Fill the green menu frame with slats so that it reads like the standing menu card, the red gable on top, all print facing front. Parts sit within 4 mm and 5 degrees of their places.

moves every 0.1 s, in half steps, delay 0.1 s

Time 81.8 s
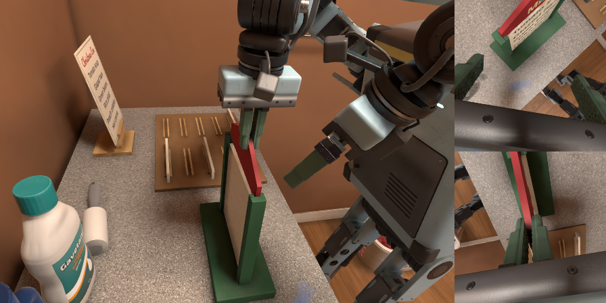C534 R517564349499600504402500480007e543514420 L537557332465588532568500573110e614505263

R503516501
hold
R502500499500500500500
hold
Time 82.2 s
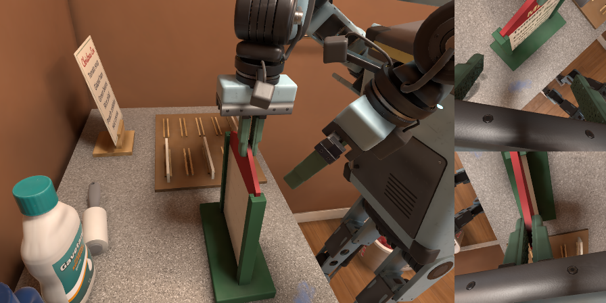C534 R516566349500600501402500480007e542514422 L537557332465588532568500573110e614506263

R502500499500500500523
hold
R502500499
hold
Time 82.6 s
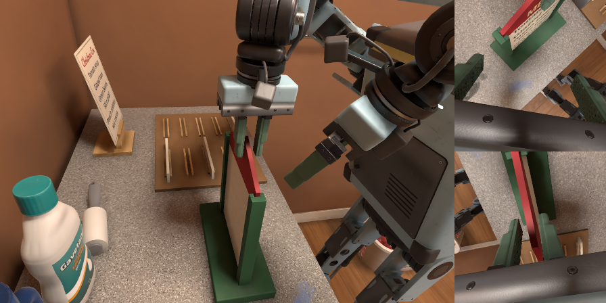C534 R517566349500600501402500480030e542514422 L537557332465588532568500573110e614506263

R500498500 L502498499
R500484500 L505494488
R501466502500500500540 L509490475
R500442504 L511486466
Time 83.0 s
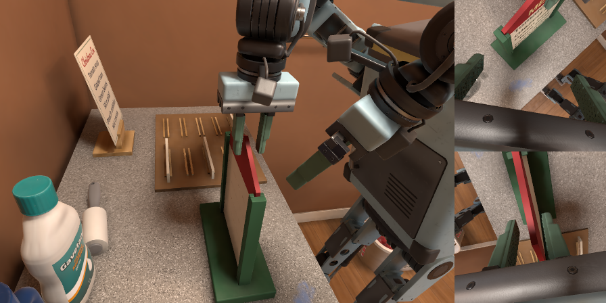C534 R517563349500600501402500480037e543512422 L538556329465588532568500573110e616507261

R503428514 L513484465
R509442545 L514484464
R514468577 L513484465
R517486591 L510484469
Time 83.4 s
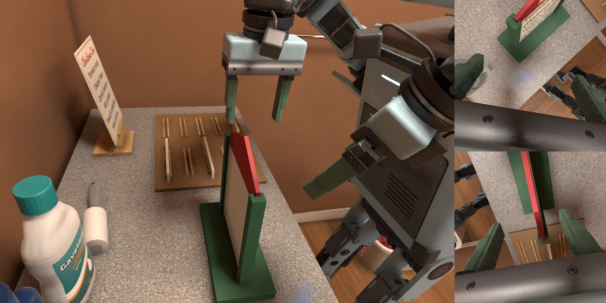C534 R518551358500600501402500480070e544506431 L541552321465588533568500573110e622511258

R519492595 L509488475
R519494590 L506494483
R516494582
R512496562 L500500500
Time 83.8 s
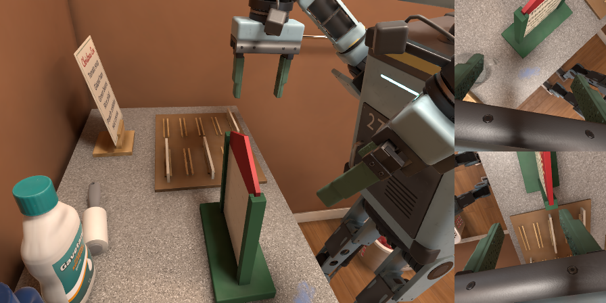C534 R522550378499600501402499480070e543502452 L542551317465588533568500573110e625513256

R507498542
R504500519
hold
R502500499
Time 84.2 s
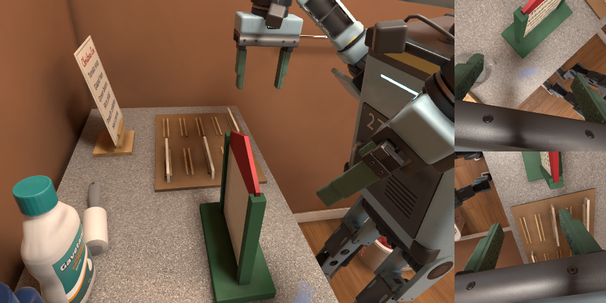C534 R522549383500600501402500480070e543501457 L542551318465588532568500573110e625512256

hold
R500500500499500498500
hold
hold
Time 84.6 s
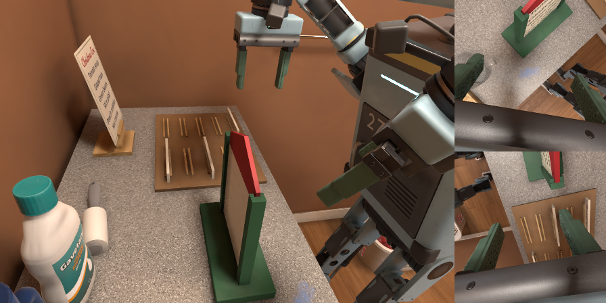C534 R522549383500600501402500480070e543502457 L542551318465588532568500573110e625512256

hold
hold
hold
hold
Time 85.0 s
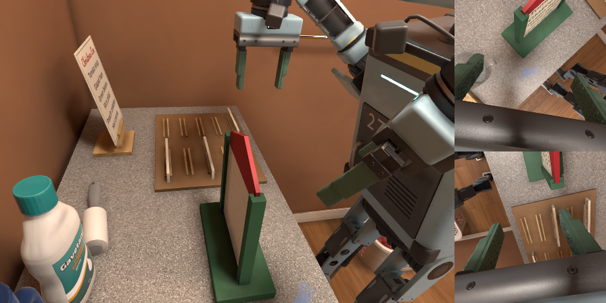C534 R523549383500600501402501480070e543502457 L542551318465588532568500573110e625512256

hold
hold
hold
hold
